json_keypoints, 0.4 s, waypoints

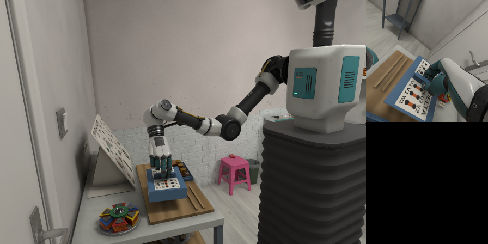R 553 -178 119, 0 0 -100, 18 98 0, 6, tips 15 37 124, 23 58 125, 3 57 125, -10 40 60, -21 39 54. Base. Camera 832 555 493, -43 -88 -23, -90 44 -3
{"arm": {"points": [552.5, -177.7, 238.7, 550.7, -190.4, 118.7, 555.3, -165.0, 118.7], "thumb": [15.2, 36.8, 123.8], "index": [23.0, 58.1, 125.2], "middle": [3.3, 57.1, 124.5], "ring": [-9.6, 39.7, 60.1], "little": [-21.1, 39.4, 54.3]}, "base": [0.0, 0.0, 0.000]}

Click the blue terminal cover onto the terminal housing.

{"arm": {"points": [503.6, -251.6, 249.1, 502.3, -261.4, 129.1, 505.6, -241.6, 129.1], "thumb": [19.4, 67.6, 108.5], "index": [20.8, 40.8, 118.0], "middle": [5.2, 43.2, 117.1], "ring": [-9.6, 40.7, 57.1], "little": [-21.1, 40.4, 52.3]}, "base": [0.1, -0.6, 0.000]}
